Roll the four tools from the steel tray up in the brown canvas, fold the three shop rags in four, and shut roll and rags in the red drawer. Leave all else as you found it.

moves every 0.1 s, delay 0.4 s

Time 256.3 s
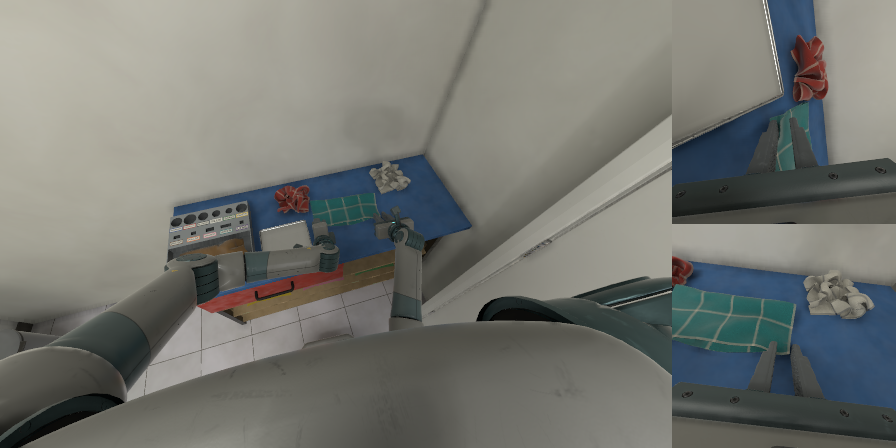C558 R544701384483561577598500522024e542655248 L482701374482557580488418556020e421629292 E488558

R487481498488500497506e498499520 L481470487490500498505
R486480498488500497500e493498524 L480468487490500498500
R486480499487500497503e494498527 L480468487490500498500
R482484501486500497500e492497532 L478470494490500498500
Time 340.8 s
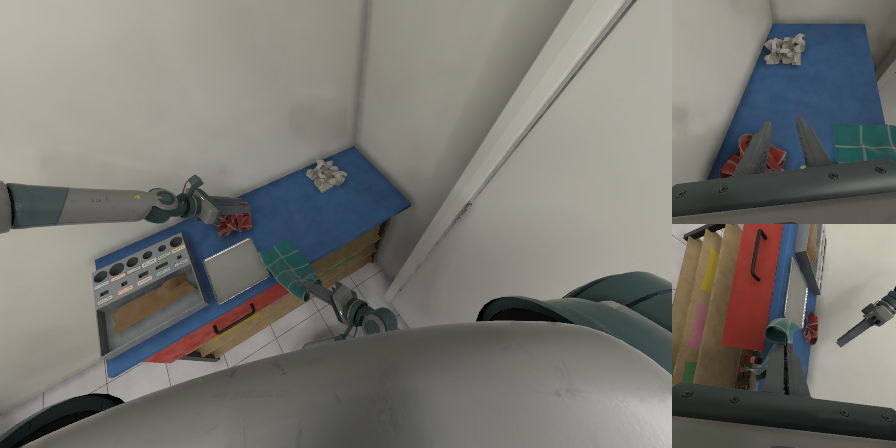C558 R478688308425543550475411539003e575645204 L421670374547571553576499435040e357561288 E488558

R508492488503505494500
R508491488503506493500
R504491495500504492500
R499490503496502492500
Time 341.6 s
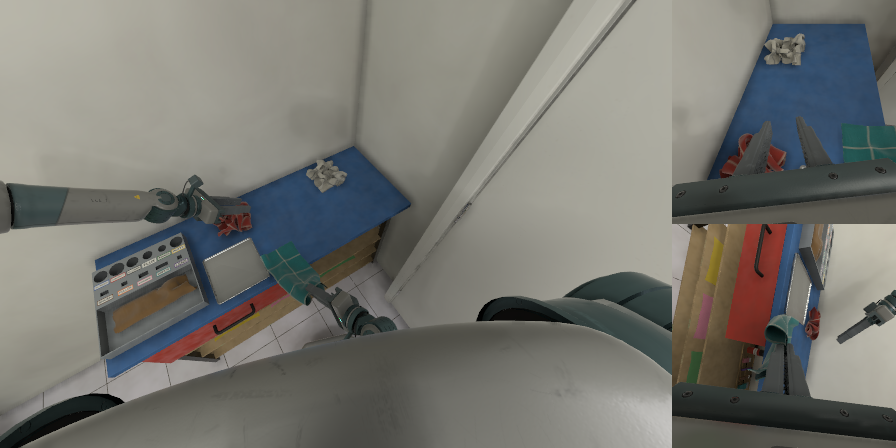C558 R480685305431547555471412538003e568641194 L421670374547571553576499435040e357561288 E488558

R491489513489499492500e484518537
R491489512489499492500e487519542
R491488512489499492500e490519547
R491489513489499492500e490519551
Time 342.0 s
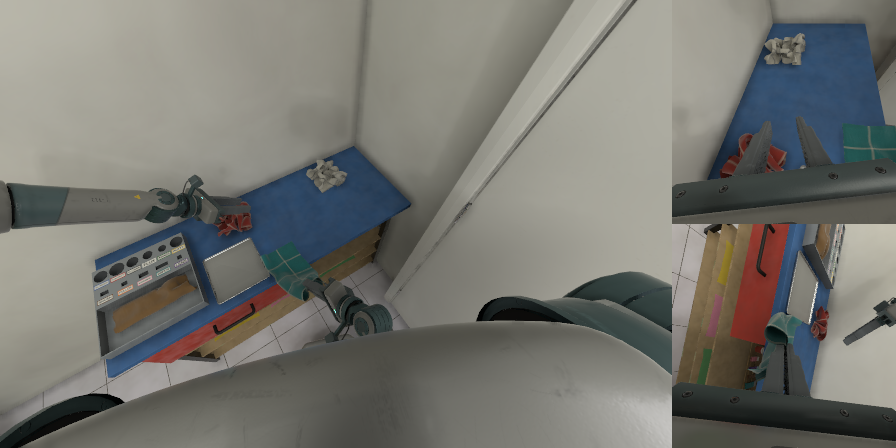C558 R478682308435557551464419545003e556642196 L421670374547571553576499435040e357561288 E488558

R490492514489500491500e488518556
R489496515489501490500e485516559
R488498516489501488500e483514562
R487499517489501488500e481511565
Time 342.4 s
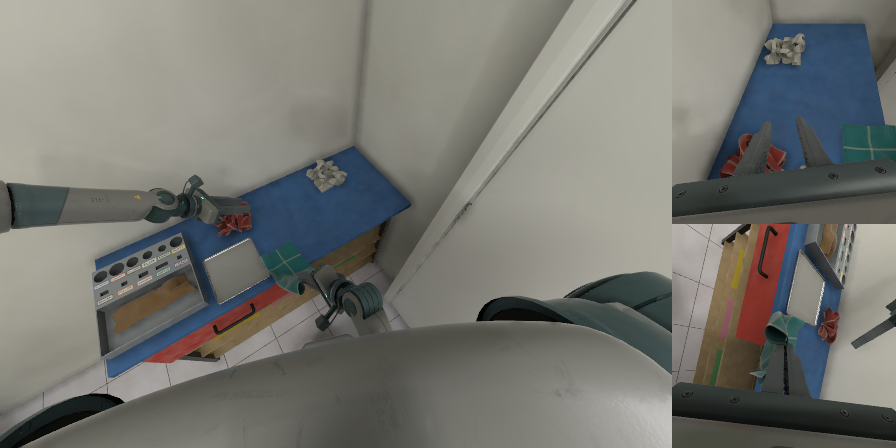C558 R474679312440568543457428554003e551648208 L421670374547571553576499435040e357561288 E488558

R487499517489502488500e481507567
R487499517489502488500e481504568
R488498517489502487500e481500568
R488499516489501487500e481497568
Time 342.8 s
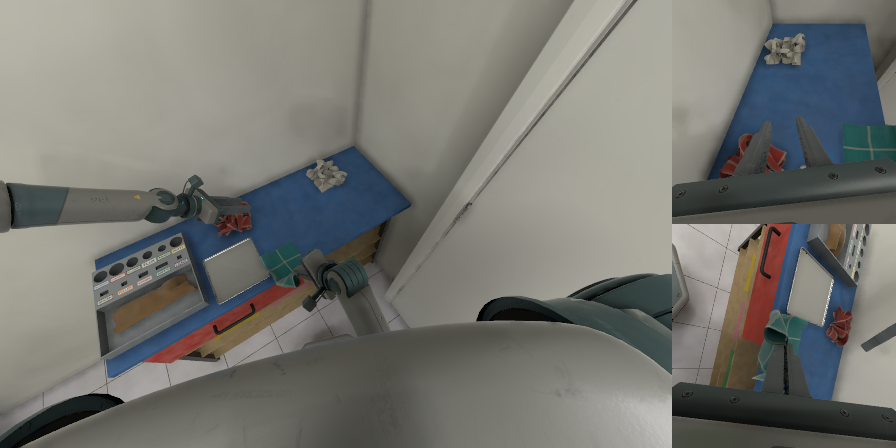C558 R471677317448578535450439562003e547653224 L421670373547571553576499435040e357560288 E488558

R489502516490501488500e484495565
R489506515491501489500e487493560
R490509514491501489500e490491556
R490511514492501490500e490489554
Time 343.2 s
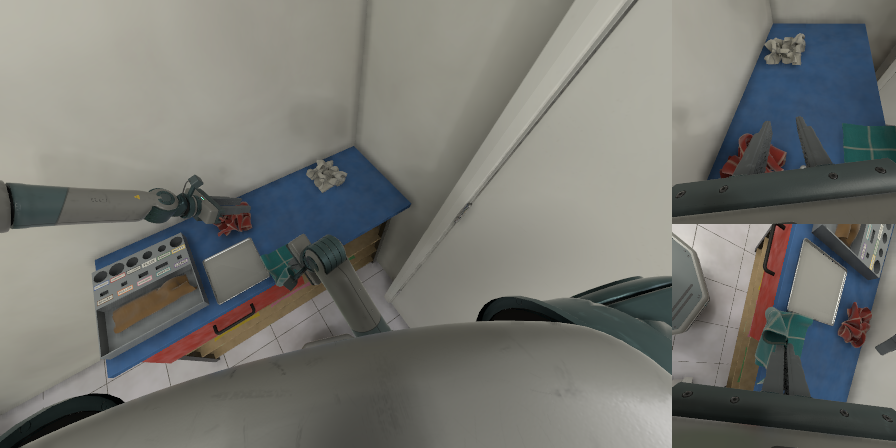C558 R466677322459587526445454569003e542655244 L421670373547571553576499435040e357560288 E488558

R490511513492500490500e490487552
R491512513492500490500e489485551
R491511513492501490500e488483550
R491512513492501490500e487481549
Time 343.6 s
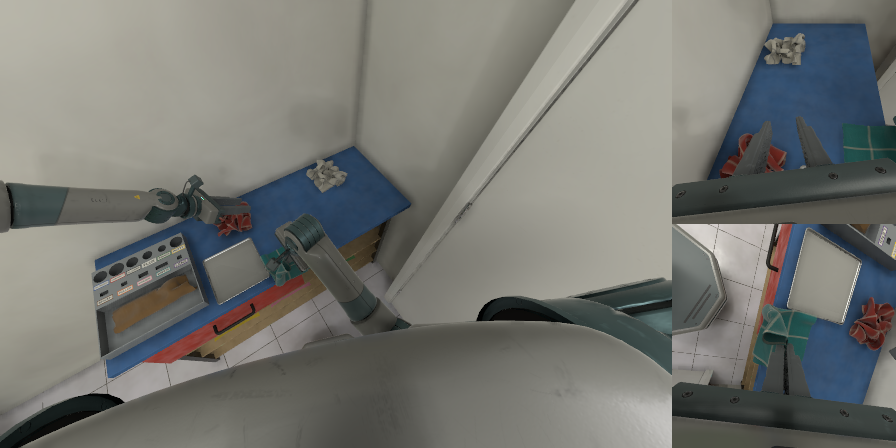C558 R462679327471594517440468574003e537653263 L421670373547571553576499435040e357560288 E488558

R491511514492501490500e484479547
R491511513492501490500e479478540
R491512513492500490500
R491513511493500490500
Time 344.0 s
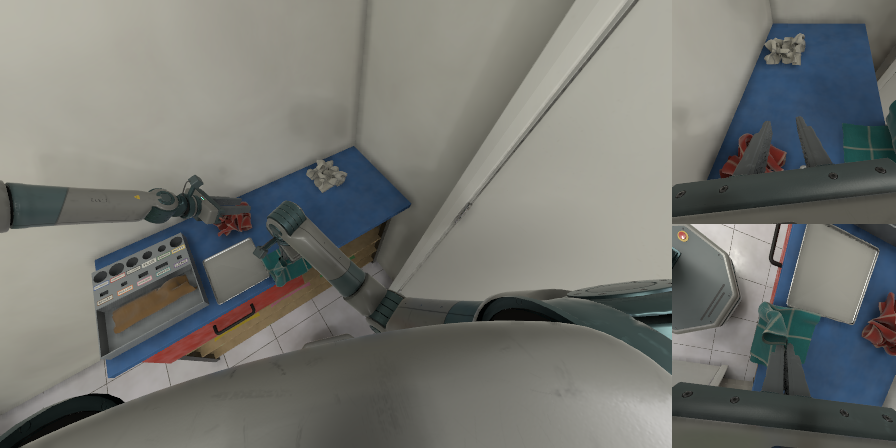C558 R459683331482598509438482576003e534649278 L421670373547571553576499435040e357560288 E488558

R492514510493500491500e476478527
R493514510494500491500e479476529
R493515510494500491500e479474529
R494514510494500492500e478473527
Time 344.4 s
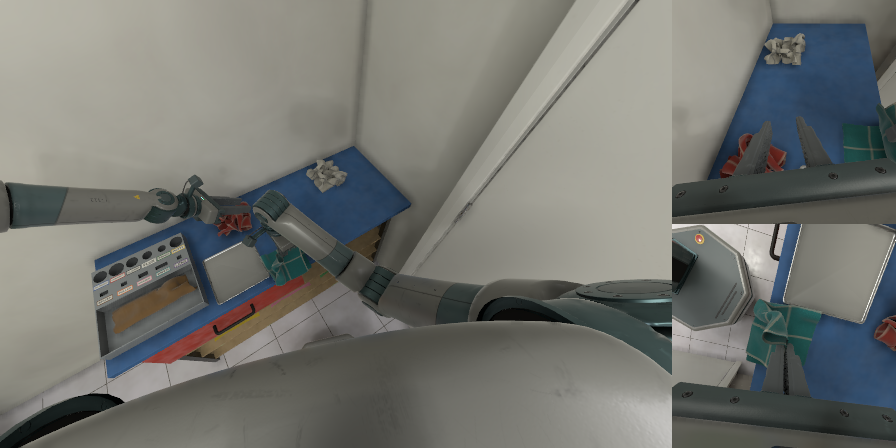C558 R456687335493600500438496578003e529643291 L421670373547571553576499435040e357560288 E488558

R496510507496500494500e482479520
R498505504
hold
hold
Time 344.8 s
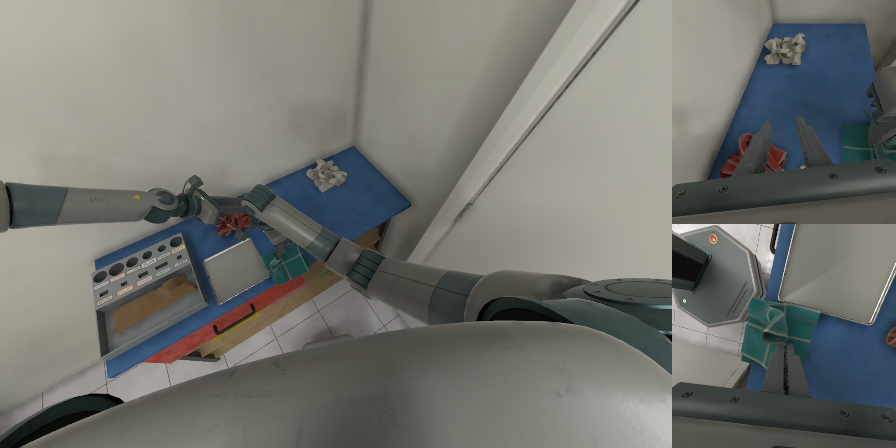C558 R453692339504600493438508578003e522636299 L421670373547571553576499435040e357560288 E488558

hold
hold
hold
hold
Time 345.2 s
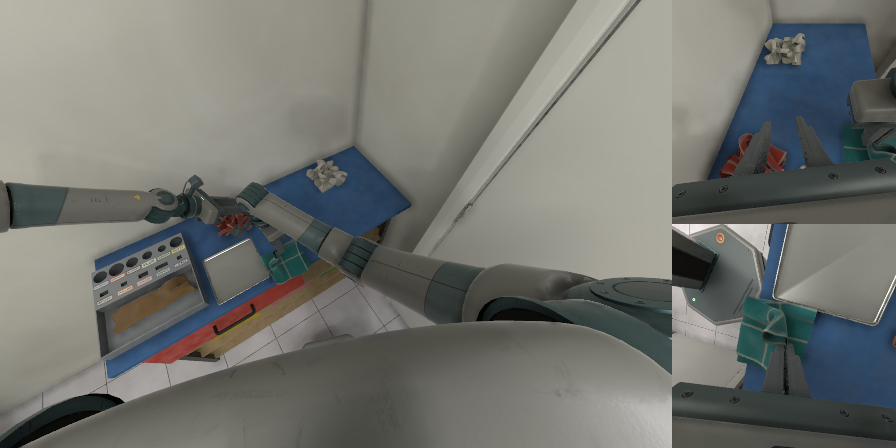C558 R452695341509599489438514577003e518631303 L421670373547571553576499435040e357560288 E488558

Re503494510
Re508490519
Re512486527
Re513484530
Re512481531
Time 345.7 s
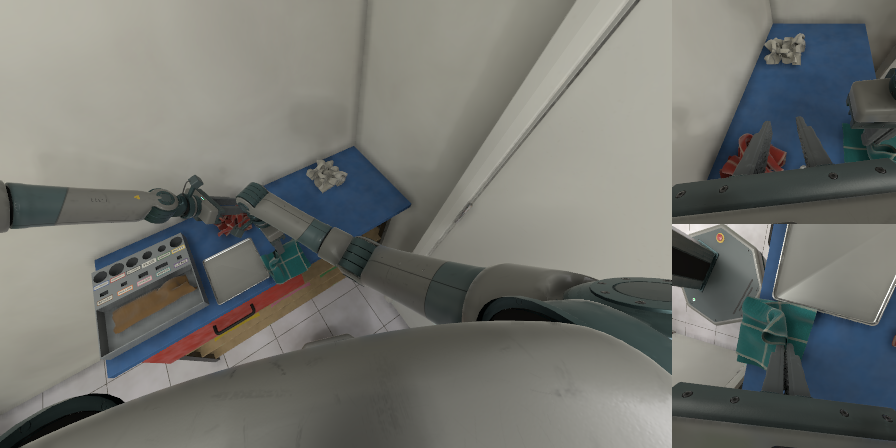C558 R452695341509599489438514577003e518631303 L421670373547571553576499435040e357560288 E488558

Re511479531
Re509477530
Re507476529
Re505474528
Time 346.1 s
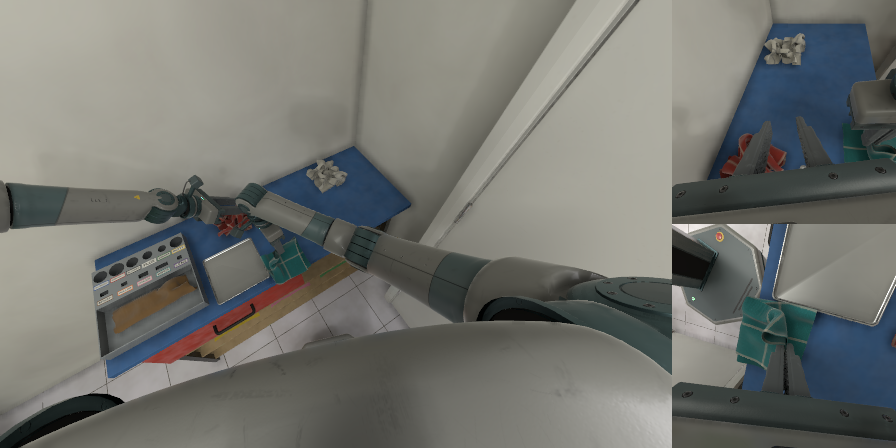C558 R451695341510599490438514577003e522628310 L421670373547571553576499435040e357560288 E488558

R501501500498501500500e499476523
R499504502496502498500
R498508504494504497500
R495509504494505496500
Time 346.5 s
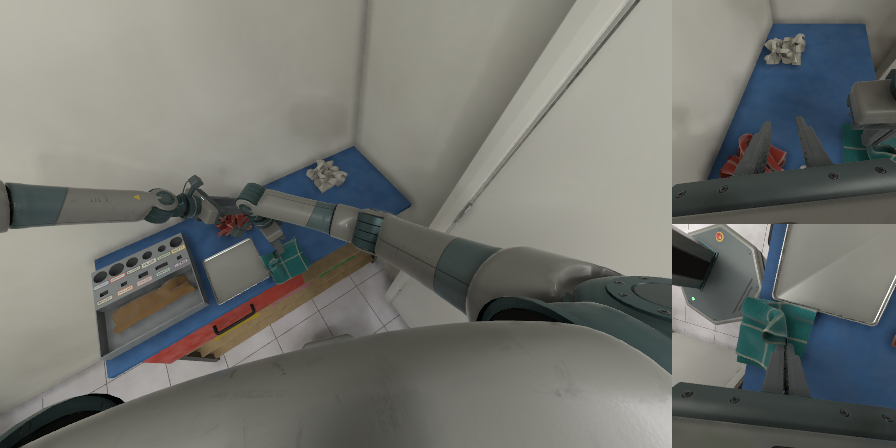C558 R451695341509599490438514577003e525622319 L421670373547571553576499435040e357560288 E488558

R495510504494505496500
R495510505494505496500
R495510505494505496500
R495510504494505496500
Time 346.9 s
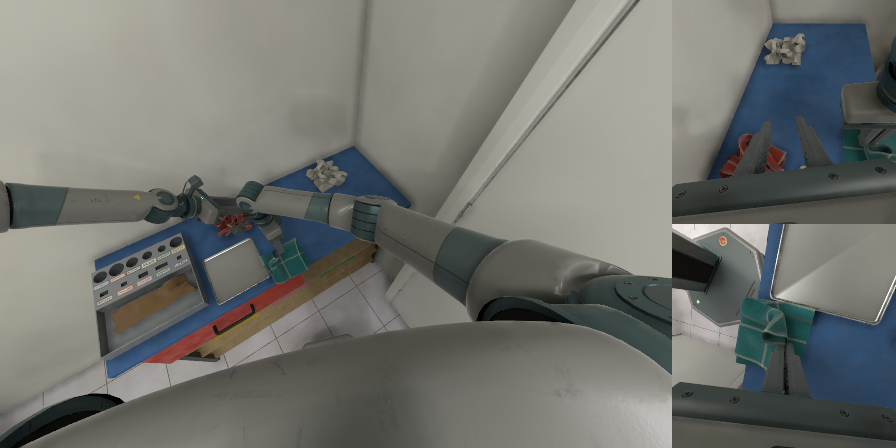C558 R451696342511598485440518578003e524616324 L421670373547571553576499435040e357560287 E488558

R497508503495504496500
hold
hold
hold
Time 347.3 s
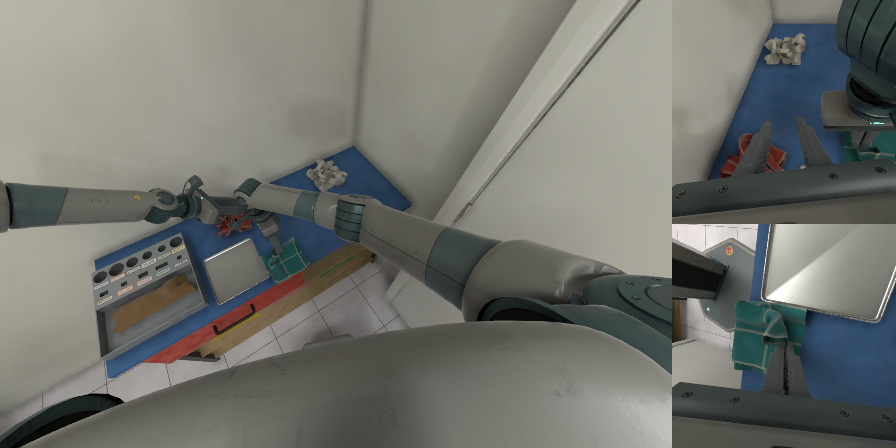C558 R449700344515596478446527580003e514612322 L421670373547571553576499435040e357560288 E488558

hold
hold
R502499498
hold
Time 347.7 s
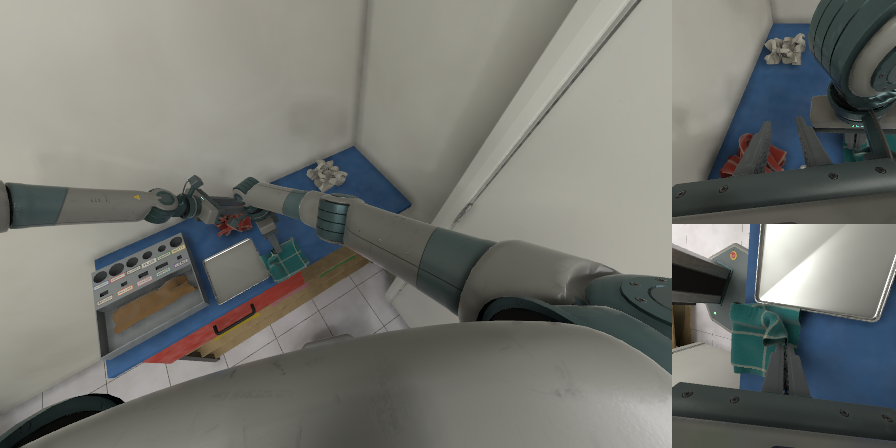C558 R448702344517595474449531580003e505608319 L421670373547571553576499435040e358560288 E488558

R501499499500500501510 L496498498
R501499500501500501506 L486496496
R500499501502500502500 L477494494
R499499502503500502506 L471492492
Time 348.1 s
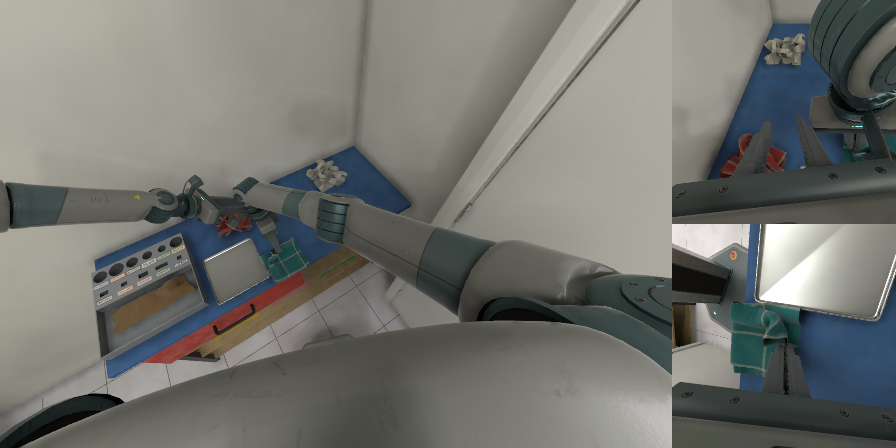C558 R448702344517595474449531580003e504608319 L421670373547571553576499435040e357560288 E488558

R499499502504500502513 L469491492
R499498503504500502500 L468492491
R499499503504500503507 L468492492
R499499504 L468492492
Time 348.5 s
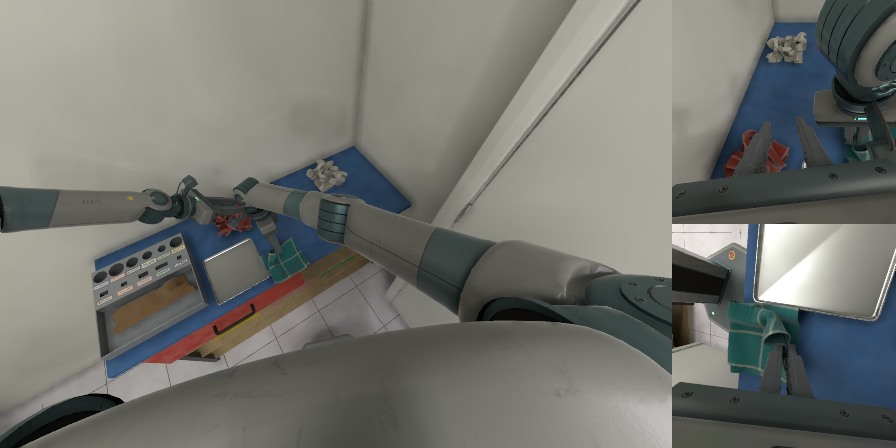C558 R447702345516595475448530580008e505608319 L417669372546571553576499435040e355560285 E488558

R499499503503500503506 L468492492
R499499503503500502500 L468492492
R499499502503500502500 L474493493500501500500
L483495495
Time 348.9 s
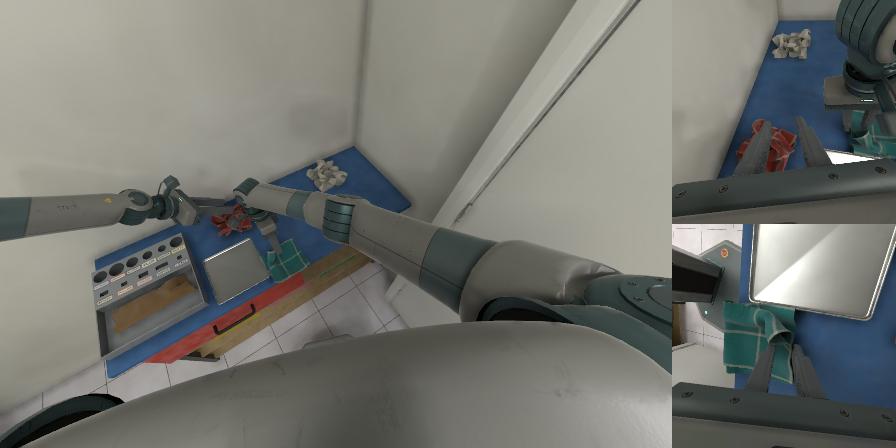C558 R447702346514597479448525581028e508610320 L407667370547571553576499435040e351561277 E488558

hold
hold
hold
L502498499
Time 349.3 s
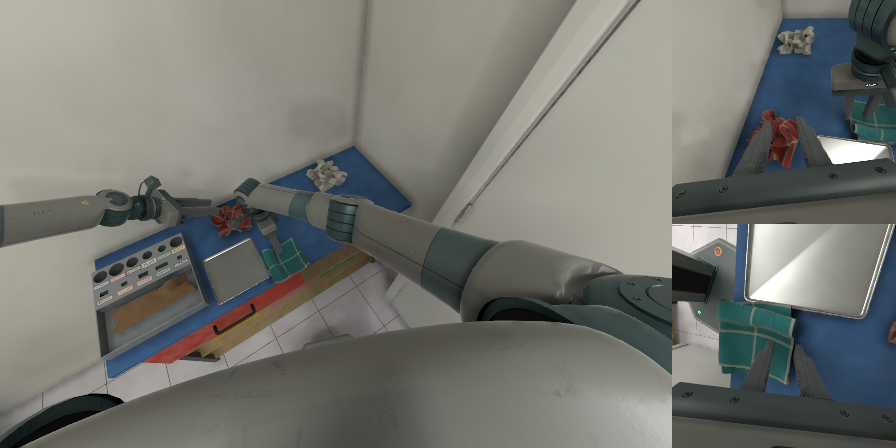C558 R446703347512598482447522582034e510611320 L397665368547571553576499435040e347562270 E488558

hold
hold
hold
R502498499 L502498499
hold
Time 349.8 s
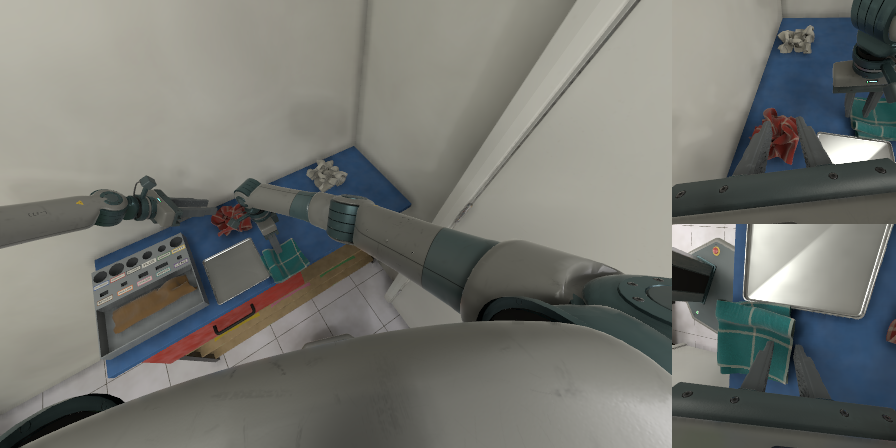C558 R446703348511598482447521582034e510611320 L396665367547571553575499434040e346562268 E488558

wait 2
R503487499504500502503
R504477498508500505500
R506467498511500507503e547510518
R508459497513500508500e550508518
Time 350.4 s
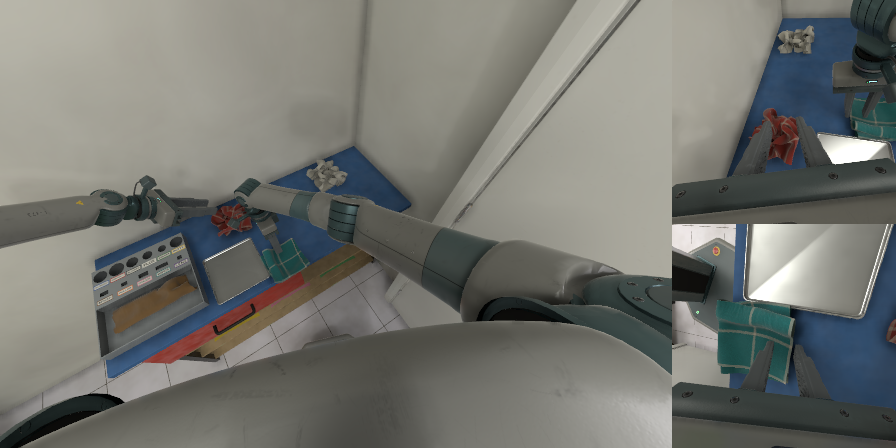C558 R446703348511598482447521582034e510611320 L396664367547571553575499434040e346562268 E488558

R510457498515501509500e550505518
R514463500517501510500
R518473502519502511503
R521480504519503512500
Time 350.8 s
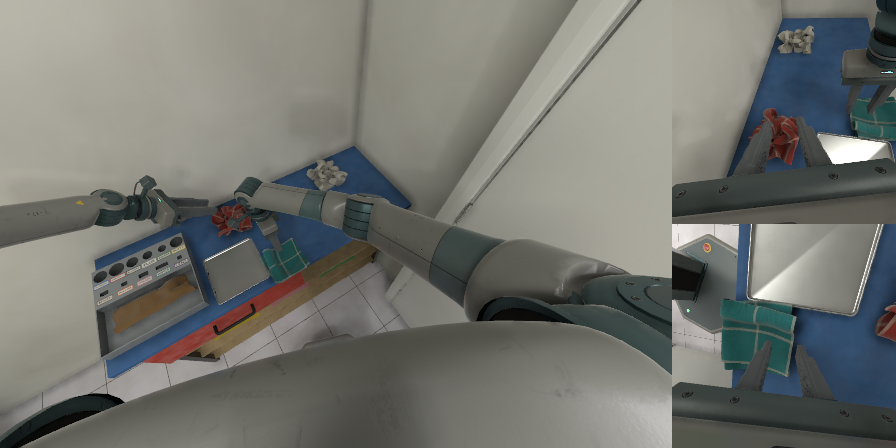C558 R447696348506599490446512584040e519614323 L396664367547571553575499434040e346562268 E488558

R522482505520503513500
R523482506520503513500
R523483505520503513503
R522482505521503512500e544517487
